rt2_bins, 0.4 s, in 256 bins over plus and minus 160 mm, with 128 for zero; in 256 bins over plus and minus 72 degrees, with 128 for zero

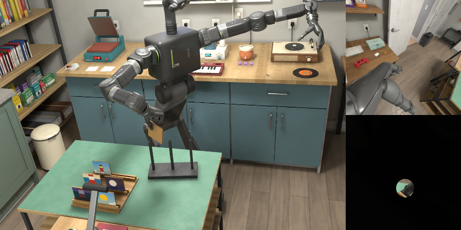R 413 -435 299, -11 0 -99, -19 98 2, 2, tips 15 37 124, 24 54 126, 6 54 125, -10 43 56, -22 42 51. L 499 573 450, -2 -74 -67, -94 -21 25, 96, tips 15 12 123, 21 -106 124, 4 -106 125, -13 -107 122, -28 -104 102. Base. Camera 1719 -1150 1215, -73 46 -50, 58 81 -9

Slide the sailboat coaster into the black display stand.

0 139 151 128 130 129 157 255 128 128 128 128 128 128 128 128 128 128 128 128 128 128 128 128 128 128 128 128 128 0 128 128 128 128 128 128 128 128 128 128 128 128 128 128 128 128 128 128
